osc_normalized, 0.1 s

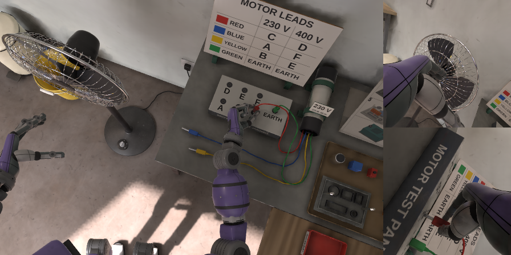R 687 -495 96, 57 -80 -18, 81 59 -4, 5, tips 17 31 124, 17 56 126, 7 45 62, -10 43 55. L 491 79 350, 49 -72 -49, -81 -58 4, 96, tips 15 12 123, 21 -106 124, 4 -106 125, -13 -107 122. Base. Camera 352 -292 1132, 24 1 -97, 8 -100 1

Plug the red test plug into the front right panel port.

[-0.003, 0.000, -0.013, 0.000, 0.000, 0.000, 1.00, 0.000, 0.006, -0.003, 0.000, -0.006, -0.003, 0.000, 0.000, 0.000, 0.000, 0.000, 0.000, 0.000, 0.000, 0.000, 0.000, 0.000, 0.000, -1.00, 0.000, 0.000, 0.000, 0.000, 0.000, 0.000, 0.000, 0.000, 0.000, 0.000, 0.000, 0.000, 0.000, 0.000, 0.000]
